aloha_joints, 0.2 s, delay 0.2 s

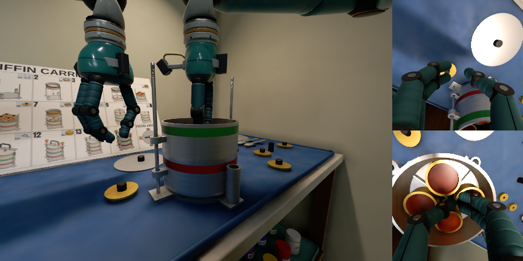R joints 119 67 -80 119 -82 87 -72, 448 -148 111, 11 -5 -99, 85 -51 12, 3, tips 0 -10 145, 12 9 147, -12 10 146. L joints 129 43 -92 92 -70 80 28, 489 11 107, 0 0 -100, 70 -71 0, 20, tips 0 19 146, 12 -18 147, -12 -19 146. Torso joints 413. Base. Head -22 9. Camera 186 -34 151, 92 -36 -16, -37 -93 0
[2.250, 0.749, -1.599, 1.608, -1.223, 1.397, 0.489, 0.16, 0.000, 0.019, 0.146, 0.012, -0.018, 0.147, -0.012, -0.019, 0.146, 2.075, 1.174, -1.400, 2.072, -1.425, 1.521, -1.249, 0.02, 0.000, -0.010, 0.145, 0.012, 0.009, 0.147, -0.012, 0.010, 0.146, 0.413, 0.000, 0.000, 0.000, -0.376, 0.159]

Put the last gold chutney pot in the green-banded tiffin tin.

[2.251, 0.749, -1.599, 1.608, -1.222, 1.397, 0.489, 0.16, 0.000, 0.020, 0.146, 0.012, -0.018, 0.147, -0.012, -0.019, 0.146, 2.074, 1.175, -1.399, 2.073, -1.426, 1.521, -1.249, 0.07, 0.000, -0.014, 0.145, 0.012, 0.013, 0.147, -0.012, 0.013, 0.146, 0.413, 0.000, 0.000, 0.000, -0.376, 0.159]
